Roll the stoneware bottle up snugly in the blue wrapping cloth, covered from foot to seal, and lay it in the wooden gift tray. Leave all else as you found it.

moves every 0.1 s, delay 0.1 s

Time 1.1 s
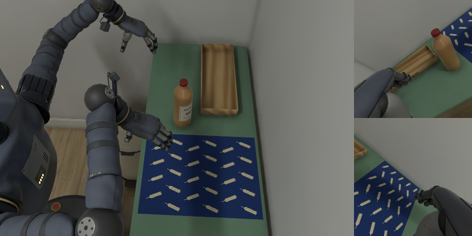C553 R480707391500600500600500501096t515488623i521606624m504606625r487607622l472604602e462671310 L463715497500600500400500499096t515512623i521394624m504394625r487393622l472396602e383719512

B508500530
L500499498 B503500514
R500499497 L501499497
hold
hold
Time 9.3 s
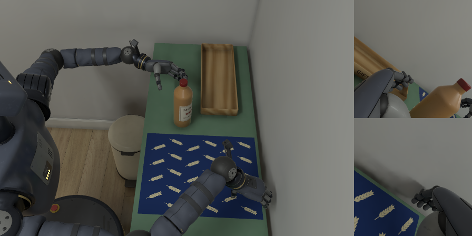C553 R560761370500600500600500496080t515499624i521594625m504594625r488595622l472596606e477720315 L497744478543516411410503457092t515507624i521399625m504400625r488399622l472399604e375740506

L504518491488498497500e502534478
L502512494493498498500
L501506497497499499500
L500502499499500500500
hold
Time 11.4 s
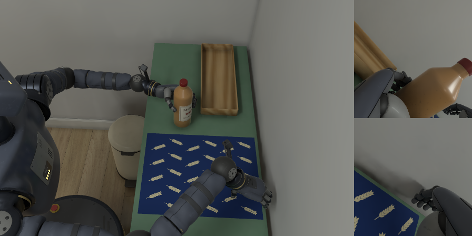C553 R560761370500600500600500496080t515499624i521594625m504594625r488595622l472596606e477720315 L508750458546500411411500454067t515494624i521413625m504412625r488412622l473413610e385756497

Li500505500m500505500r500505500l499496499
Li501500500m500505500r500501500
Lt500485500i500505500m500502500r500501500
Lt502471497i500512499m500505499r500503500l500501500
Lt503461493i499519498m500509498r500505500
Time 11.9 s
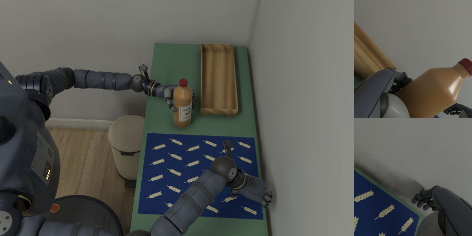C553 R560761370500600500600500496080t515499624i521594625m504594625r488595622l472596606e477720315 L508750457546500411411500454062t515494624i521417625m504416626r488416622l472410609e385756497

Lm500510498
Lt503463493i499521497m500512498l500502500
L500499500
L500494499502500500500
L501489496505501501500l500502500
L502481490509503502500
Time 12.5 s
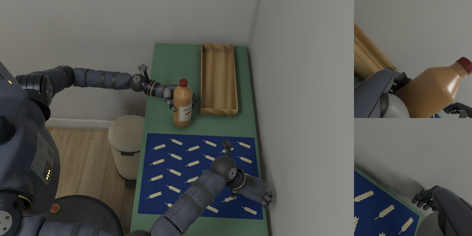C553 R560761370500600500600500496080t515499624i521594625m504594625r488595622l472596606e477720315 L508750457546503411411501454060t514492624i520417625m503416625r487415622l473414609e385755498

L500477485514505502500
L499481487514504502500r501507499l500503501
L499488490512503502500
L499492490510502502500
L499493491510502502500t507466493l499500500
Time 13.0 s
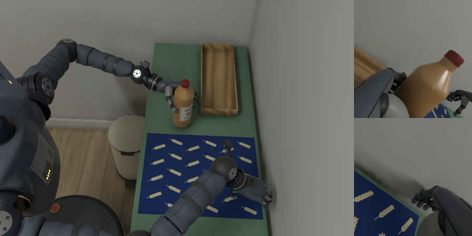C553 R560761370500600500600500496080t515499624i521594625m504594625r488595622l472596606e477720315 L509744450539524411408506462054t513488624i520419625m504419625r487417622l473416610e392731511

L499493492509502502500
L499493493509502502500
L500493492509502501500
L501493490510502501500
R499499499 L501494485513503502500
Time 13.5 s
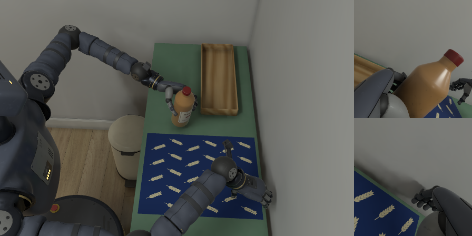C553 R560761371500600500600500496080t515499624i521594625m504594625r488595622l472596606e477720315 L508743446534540415406509467054t514488624i520419625m504419625r488417622l472415610e398717514

L500495481516504503500
L500496479518505503500
L500498479518505504500
L500499478518505504500
L500501478519505503500
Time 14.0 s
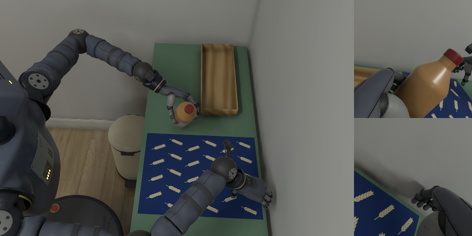C553 R560761370500600500600500496080t515499624i521594625m504594625r488595622l472596606e477720315 L509744436524566429403511478054t515488624i520419625m504419625r488417622l472415610e406720512

L500503477519505503500
L499504476518505504500
L499505476518505504500e533500485
L500507476518505503500e534499483
L501509475518505503500e535500480
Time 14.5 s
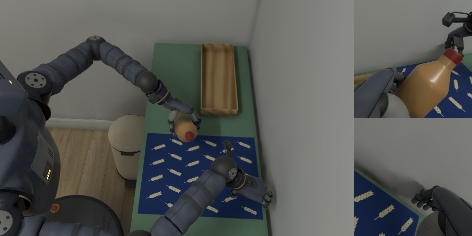C553 R560761370500600500600500496080t515499624i521594625m504594625r488595622l472596606e477720315 L509748424513588454401510491054t516489624i520419625m504419625r488418622l472415610e423722505

L500510474518505504500e536500476
L500511473518505503500e535498474
L499513473518505503500e534499471
L499515473518505503500t502466493r500506499l501500500e533499468
L500516474517505503500e530499468
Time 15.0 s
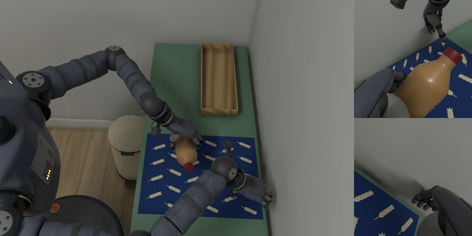C553 R560761370500600500600500496080t515499624i521594625m504594625r488595622l472596606e477720315 L509757410503599484400504503054t517489624i520419625m504419625r488418622l472415610e442723491

L500517481512503502500e520502476
L499516489506501501500e510503486
L499513496503501501500
L499509499
L499507500t501466493
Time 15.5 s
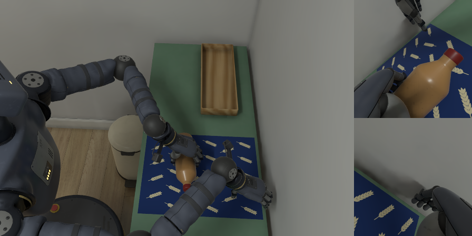C553 R560761370500600500600500496080t515499624i521594625m504594625r488595622l472596606e477720315 L509767404500600500400500508054t517489624i520419625m504419625r488418622l473415610e451724480

L499505500
L499502500
hold
hold
Lt500468493
L500501500t500484498i500509499m500504499r500503500
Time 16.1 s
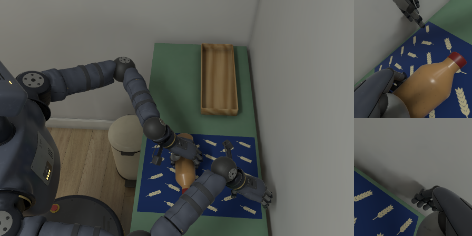C553 R560761370500600500600500496080t515499624i521594625m504594625r488595622l472596606e477720315 L509770404500600501400500508054t516488624i521419625m504420625r488419621l473415610e451726480

L500502500t501500500i500500501m500499500r500499500
Lt500501500i500499500m500498500r500498500l500498500
Lt500502500i500498500m500497500r500497500l500497500
Lt500502500i500497500m500496500r500496500l501499500
Lt500507500i500492500m500492500r500492500l500494498
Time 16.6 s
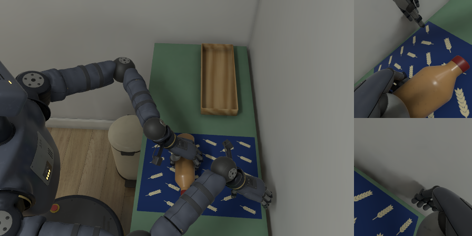C553 R560761370500600500600500496080t515499624i521594625m504594625r488595622l472596606e477720315 L509771404500600500400500508061t516492624i521416625m504417625r487416621l473412610e451727480

Lt499516500i500483500m500485500r500487500l499486494
Lt499513500i500487500r500489500l499488495
Lt499506500i500495499r500492500l500495498
Ll500499500
L499499500
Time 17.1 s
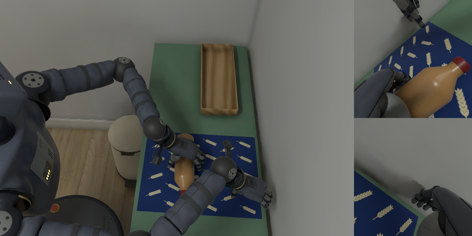C553 R560761370500600500600500496080t515499624i521594625m504594625r488595622l472596606e477720315 L509771404500600500400500508091t515507624i521401625m503401625r487401622l472400605e451726480

L499495500t500499500
L500488500
L500477500
L501468501
L506461503e505478501
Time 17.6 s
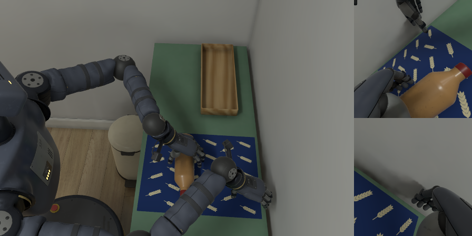C553 R560761370500600500600500496080t515499624i521594625m504594625r488595622l472596606e477720315 L509763404500600500400500508090t515506624i521401625m504401625r487400622l472400605e451724480

L514461506500499500500t500496500i500505500m500504500r500504500l500503502
L529475512t500495501i500504501m501502500r500505500l500504502
L542492518t500484501i500509501m501505500
L549500521t500498500i500502500m500501500
L549502521500499499500t500491500i500506500m500504500
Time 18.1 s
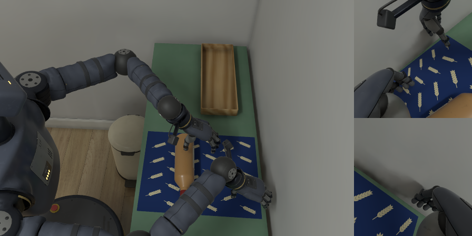C553 R560761370500600500600500496080t515499624i521594625m504594625r488595622l472596606e477720315 L524750410499600500400499507073t515495626i521408626m504405625r487405622l472404606e454716479

L549502521t500506499i500497499m499500500e509495487
R499500500 L548503520500499499500i500497500
R500503500 L545507519m500499500
R500507500 L541514517
R500510500 L534522513500499499500
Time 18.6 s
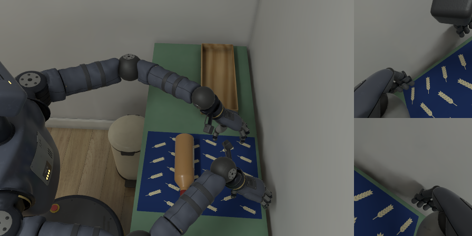C553 R560762370500600500600500496080t515499624i521594625m504594625r488595622l472596606e477720315 L549753421500600500400500505079t515500625i521406626m504406625r487405622l472404607e459715471

R500511500500501500500 L526528509
R500512499 L520530506
R499511499 L515530505
R499511499e500502499 L510525503
R500511500 L506517501
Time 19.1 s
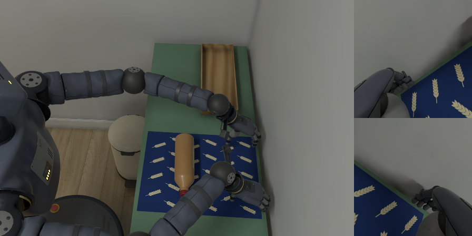C553 R560768370500600500600500495080t515499624i521594625m504594625r488595622l472596606e477723315 L562768426500600500400500505079t515500625i521406626m504406625r487405622l472404607e463720460

R500510500 L502512500
R499508500 L500509500
R500504500 L500505500
R500501500
hold
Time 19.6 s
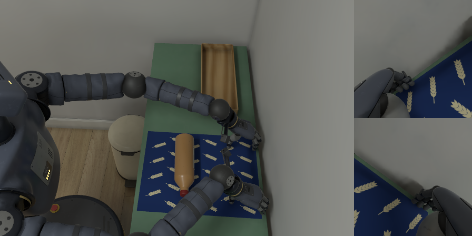C553 R560773370500600500600500495080t515499624i521594625m504594625r488595622l472596606e476725315 L563773426500600500400500505079t515500625i521406626m504406625r487405622l472404607e463722457

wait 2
R500502500 L500503500
R500504500 L500505500
R500505500 L500506500
R500505500 L499507500
R500507500
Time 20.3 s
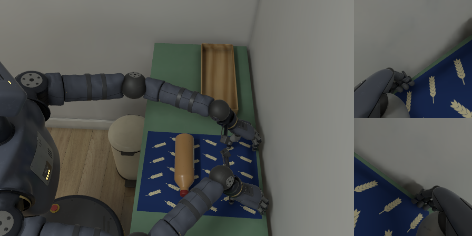C553 R560774370500600500600500495080t515499624i521594625m504594625r488595622l472596606e476725315 L563774426501600500400501505080t515501624i521406626m504406625r487405622l472404607e463723457

Rt500505500i500496500m500496500r500496500l500488503 Lt500496500i500503500m500505501r500504500l500503501
R499506500t500506500i500495500m500494500r500495500l500487503 L499507501t500495500i500504500r500505500l500504502
R498506500t500506500i500495500r500495500l500490502 L498507501m500505500r500505500
R497506499t500507500i500495500m500495501r500495500l500494500 L497507501t500495500i500504500m500505500r500505500l500508502
R497506499t500507500i500495500m500495501r500495500l500495500 L496507501t500495500i500504500m500505500r500505500
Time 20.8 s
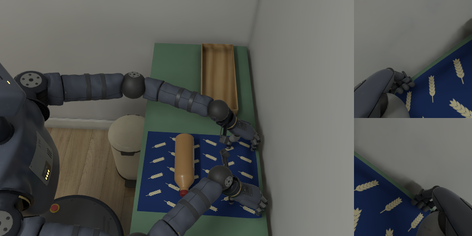C553 R559774370501600500600499495073t515502624i521590625m504591625r488590622l472583609e476726315 L562773426501600500400501505074t515498624i521409626m504408625r487410622l472408608e463723457

R497507500t500507500i500495500m500495500r500495500l500495500 L496507501t500495500i500504500m500505500r500505500l500506500
R497507500t500507500i500495500m500495500r500495500l500495500 L497507501t500495500i500504500m500505500r500505500l500504500
R496507500i500495500m500495500r500495500l500495500 L497507501t500495500i500504500m500505500r500505500l500504500
R497506500t500506501i500495500m500495501r500495500l500495500 L497507501t500495501i500504500m500505501r500505500l500505500
R497506499t501506500i500495500m500495500r500495500l500495500 L497507501t500495501i500504500m500505501r500505500
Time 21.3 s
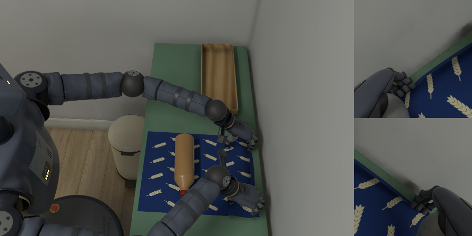C553 R557774370501600500600499495060t514509624i521583625m504585625r488582622l472575609e476726314 L560773426501600500400501505062t515491624i521415626m504415625r487418622l473418609e462724460

R497507499t501505500i500495500m500495500r500495500l500495500 L497507502t501495500i500504500m500505500r500505500l500504500
R497507500t500505500i500495500m500495500r500495500l500495500 L496507502i500505500m500505500r500505500l500504500
R497507500t500505500i500495500m500496500r500495500l501495500 L497507501t500496500i500505500m500505500r500505500l500504500
R497506500t500505500i500495500m500496500r500495500l501495500 L497507501t500496500i500505500m500505500r500505500l500504500
R497506500i500495500m500496500r500495500l500495500 L496507501t500496500i500505500m500505500r500505500l500504500
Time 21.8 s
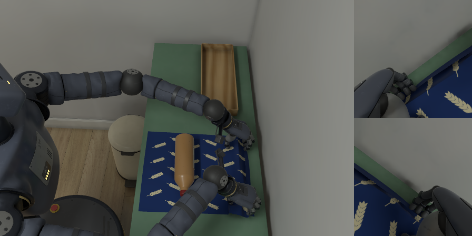C553 R556774370501600500600499495046t515516624i521576625m504578625r488574622l472567609e476727312 L558773426501600500400501505048t515484624i521421626m504422625r487426622l473425609e461724462

R497507500t500504500i500495500m500496500r500495500l500495500 L497507501t500496500i500505500m500505500r500505500l500504500
R496507500t500504500i500495500m500496500r500495500l500495500 L497507501t500496500i500506500m500505500r500505500l500504500
R496506500t500504501i500495500m500496501r500495500l500495500 L496507501i500506500m500505500r500505500l500505500
R497507500t500503501i500495500m500496501r500495500l500495500 L496507501t500496500i500506500m500505500r500505500l499505500
R497507500t500504500i500494500m500495500r500495500l500495500 L496507501t500497500i500506500m500505500r500505500l499505500
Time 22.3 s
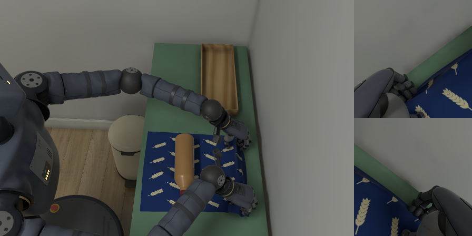C553 R554774371501600500600499495034t515523624i521571626m504571625r488566622l472558609e475727311 L557773426501600499400501505034t515478624i521428626m504430625r487434622l473431609e460725464

R496507499t501505500i500495500m500494500r500495500l500495500 L496507502t500497501i501507500m500505500r500505500l500505500
R496506499t501504500i500494500m500495500r500495500l500494500 L496507501t500497501i500507500m500505500r500505500l500506500
R496506500t500504500i500494500m500495500r500495500 L496508501t500496500i500507499m500505500r500505500l500506500
R497506500t500504500i500494500m500495500r500495500 L497507501t500495500i500507499m500505500r500505500l500506500
R497506500t500504500i500494500m500495500r500495500 L497507501t500496500i500506500m500505500r500505500l500506500
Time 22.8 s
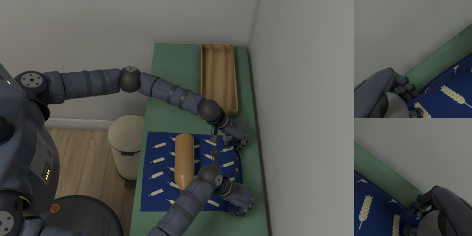C553 R552774371501600500600499495019t515530624i521563626m504563625r488558622l472550609e475728309 L555773426501600499400501505018t515471624i521437626m504438625r487442622l472440609e459725466

R496506500t500504501i500493500m500495500r500495500 L496507501t500497500i500504500m500505500r500505500l500506500
R496506500t500505500i500493499m500495499r500495500 L496507502t500496500i500505500m500505500r500506500l500506500
R496507500t500505500i500492499m500494500r500495500 L496507502t500496500i500506500m500505500r500506500l500505500
R496506500t500506500i500494500m500495500r500495500 L496506501t500497500m500505500
R497506500i500495499m500495500 L496507501t500496500i500506499m500505500
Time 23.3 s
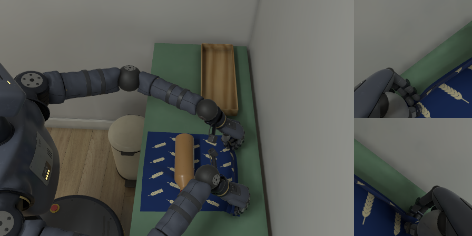C553 R550774371501600500600499495002t515537624i521554625m504555625r488550622l472549609e475728308 L553773426502600499400502505004t515464624i521445626m504446625r487451622l472450610e458726468

R497506500t500505500i500494499m500495500 L497507501t500496500i500506499m500505500
Rt500501499i499497499m500494499 L497507501t500496500i500505499m500504500
Rt500509497i499494498m500497498 L498507501i500501499
Rt502523491i498487495m501495497 Lt501487495i499509496m500504498
Rt504534484i498480491m501492495 Lt502474489i498516493m501507496
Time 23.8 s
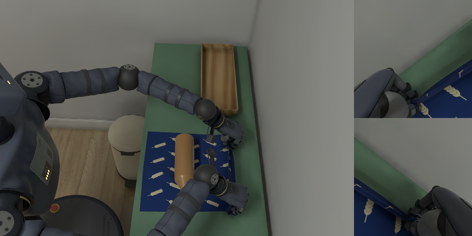C553 R549774371501600500600499495000t515539625i522552626m504550626r488547622l472549609e475728308 L552773426501600499400501505000t516461625i521448626m504452626r487453622l472451610e458726469

Rt505537481i497478490m501490495 Lt504465482i497522490m501510495
Lt504466482
hold
Li497522490
Rm500489494 Lm501508495
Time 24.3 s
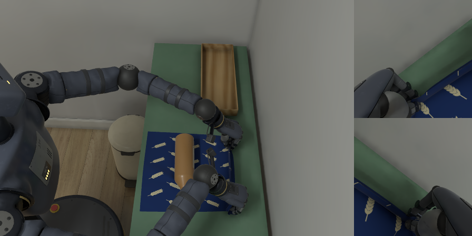C553 R549774371501600500600499495000t515541625i522552626m505551626r488547622l472549609e475728308 L552773427501600499400501504000t516459624i522448626m504454625r487453622l472451610e457726469

Lt504466482
hold
hold
hold
hold
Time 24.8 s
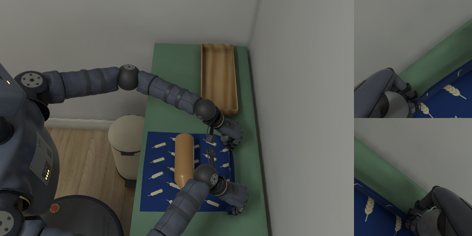C553 R549774371501600500600499495000t515541625i522552626m505552626r488547622l472549609e475728308 L551773426501600499400501505000t516459624i521448626m505454625r487453622l472451610e457726469

hold
R499501500 L499502501
R497496499 L498497501
R495487499 L496488501501500501500i497523489m500509495
R493479499499501500500 L493480500501501501500
R493480499 L493481499500501501500
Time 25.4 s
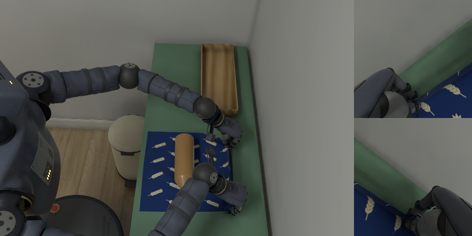C553 R547770371500600500600500495000t515541625i522552626m505552626r488547622l472549609e475727306 L550770427500600500400500505000t517459624i522448626m507453626r487453622l472451610e457725470

R496487500500500501500 L496488500
R499495500 L499495501
hold
hold
hold
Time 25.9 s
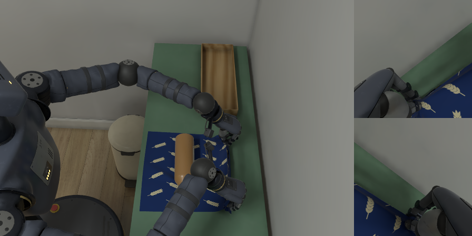C553 R546765371499600499600501495000t515541625i522552626m505552626r488547622l472549609e475725306 L549766427499600500400499505000t517459624i523448626m508453626r487453622l472451610e457723472

hold
hold
L500500500
hold
hold
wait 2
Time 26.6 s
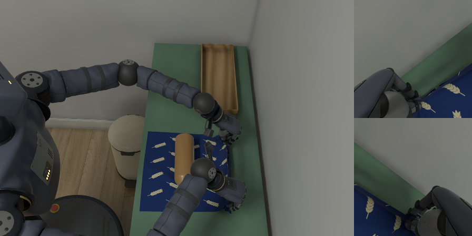C553 R546765370499600499600501495000t515541625i522552626m505552626r488547622l472549609e475725306 L549766427499600500400499505000t517459624i523448626m508453626r487453622l472451610e457723472

R497496500500500499500 L497496500
R493492500 L493492500500500499500
R487484500500500498500 L486484501500500497500
R481477501500500496500 L480478501500500497500
R474472502500500495500e499491487 L474472502499500496500
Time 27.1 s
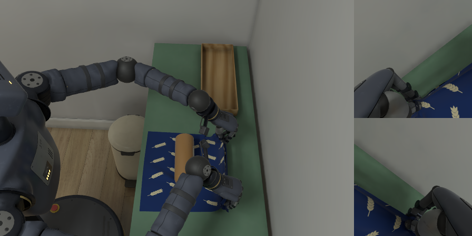C553 R542760371502600499600498495000t515541625i522552626m505552626r488547622l472549609e475724304 L544761427502600500400502505000t517459624i523448626m508453626r487453622l472451610e455722475

R469471501500500495500e499490487 L468470502499500495500
R464472502500500495500e498492487 L463472502500500494500
R460475502500500494500e498494489 L460475502500500494500
R456481502500500493500e498497491 L456481502499500494500
R454489503499500493500e498500495 L453488503499500493500e473497527
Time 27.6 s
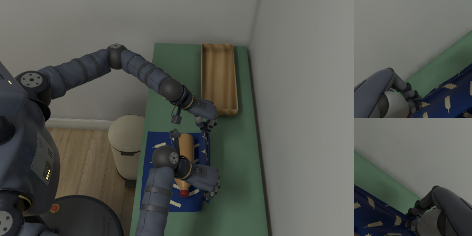C553 R523746372514599500599486494000t515541625i522552626m505552626r488547622l472549609e474720297 L526745428513599500401513505000t517459624i523448626m508453626r487453622l472451610e445719489

R454499503499500492500e498505498 L453499503500500493500e471500525
R455509503499500492500e498510501 L454508503500500493500e470505522
R459517502499500493500e498514503 L459517502499500492500e469509519
R465522502499500493500e498516505 L465522502499500492500
R473526502499500493500e498515505 L472526501500500493500
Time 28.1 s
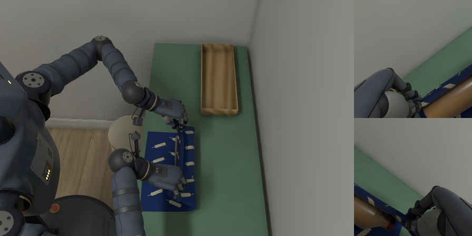C553 R499749373529596499596471495000t515541625i522552626m505552626r488547622l472549609e473724296 L502748429529596498404529505000t517459624i523448626m508453626r487453622l472451610e429720502

R481528501500500494500 L480529501500500495500
R489526501500500497500 L488526500500501497500
R494524500 L493524500500501498500
R498522500 L498522500500500500500
R500520500500500501500 L501521501
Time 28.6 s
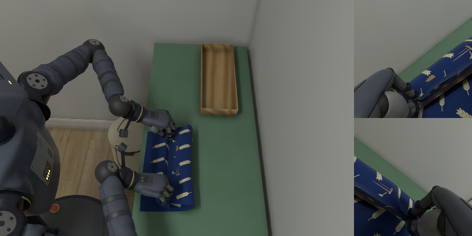C553 R492762373536593498593464495000t515541625i522552626m505552626r488547622l472549609e471732297 L494762429536593498407536505000t517459624i523448626m508453626r487453622l472451610e419727505

R502516500 L502516500500500501500
R502512499500500501500 L501512500500500501500
L501508500
L502504500500500501500
R500500500
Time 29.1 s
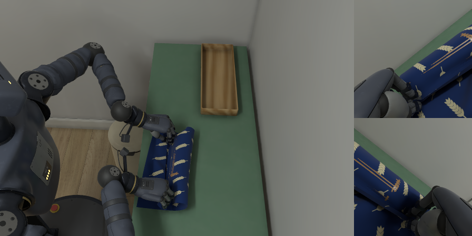C553 R492769373534594498594466495000t515541625i522552626m505552626r488547622l472549609e469736296 L494769429534594498406534505000t517459624i523448626m508453626r487453622l472451610e418730505

hold
hold
hold
hold
hold
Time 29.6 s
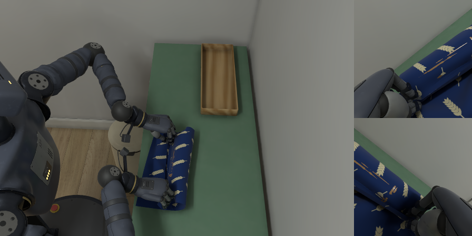C553 R492769373534594498594466495000t515541625i522552626m505552626r488547622l472549609e469736296 L494769429534594498406534505000t517459624i523448626m508453626r487453622l472451610e419730504

hold
hold
hold
R499500500 L499499500
R498499500t503527487i497486494m499494496r499504500l500503500 L498499500t501474488i497515493m497506496r500497500l499496500
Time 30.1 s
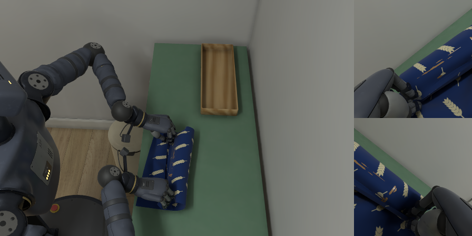C553 R492769373534594498594466495000t515541625i522552626m505552626r488547622l472549609e469736296 L494769429534594498406534505000t517459624i523448626m508453626r487453622l472451610e419730504

R497499500t501506496i499501499m499504499r499512500l499512501 L497499500t499494496i498499499m497493499r500490500l499491500
R497499500t500490500i499505498m499511500r500516500l501513500 Lt498510500i499490500m499487501r500487500l500485500
R497498499t501486500i501513500m500513500r501510500l500512500 L498499501t499514501i500486500m499482501r500485501l500486500
R498495499500500502500t500485501i500514499r501508500l501506499e502495500 L498498501500500501500t499515502i500487499m499484501r500491500
R500486499500500505500t500494500i500507500m500504500r500505500l500505500e504490500 L498492500500500503500t500506500i500495499r500495500l501496500
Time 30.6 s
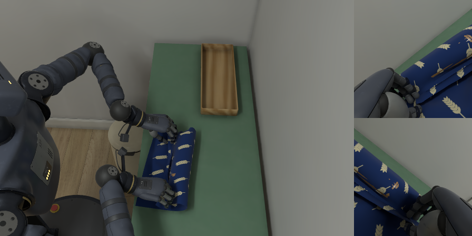C553 R491768373534594498594466495017t515531624i521562626m504563625r488562622l472564610e469736297 L493768429534594498406534505017t515469624i521436626m504438625r487437622l472435610e418730505

R501476499500500508500i500501500e505487499 L500484500500500505500t500501500m500498500l501498500
R502466499501500511500l500502500e507481500 L502475501501500508500i500502500m500502500
R505461502501499513500e511466500 L502467503501500511500
R515468513502495509500e512457500 L502465508501500514500
R525479525504492502500e508470505 L501468514501500515500t500504500i500496500m500496500r500496500l500496500
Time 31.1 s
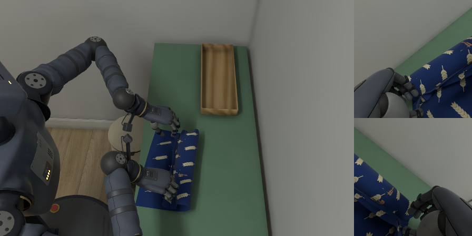C553 R492752374517599500599483496023t515528624i521566625m504566625r487566622l472568609e473726297 L493756431520598499402520505022t515472624i521435625m504434625r487434622l473432609e422723505

R531491533505491497500e505490511 L500480522500501513500t500513500i500487500m500487500r500487500l500488500
R534500538506489493500e503502514 L500493526500500510500t500520500i500480500m500482500r500480500l499480500
R535504539506489491500e503505514 L500499522500500506500t500525500i500476500m500477500r500482501l499478497
R535504538506489491500 L500501513500500504500t500524500i500475500m500478501r500475499l500481494
R531504533505490492500 L500501506t500519498m500479499l500486494
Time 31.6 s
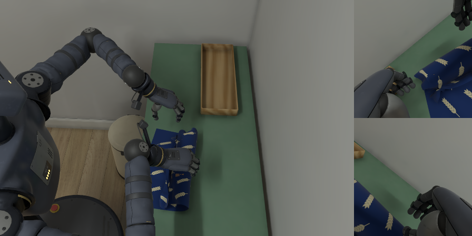C553 R510749394524596513596475513023t515528624i521566625m504566625r487566622l472568609e476719302 L492749442501600500400501505072t515496625i521409626m504411626r487412623l472408608e420715507

R525504527504492493500 Lt500511498i500492499r500488499
R517503519504495495500 Li500496499r500494500l499494497
R510502512503497497500
R505502505501498498500
hold
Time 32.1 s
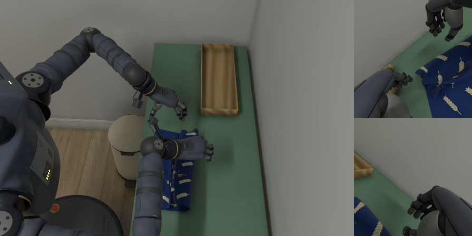C553 R521750406530593522591466522023t515528624i521566625m504566625r487566622l472568609e477721309 L492749443500600500400500505096t515512623i521395625m504394625r487393622l471395602e419715508

hold
hold
hold
hold
Rt515504501i501510501m500505502r500501500
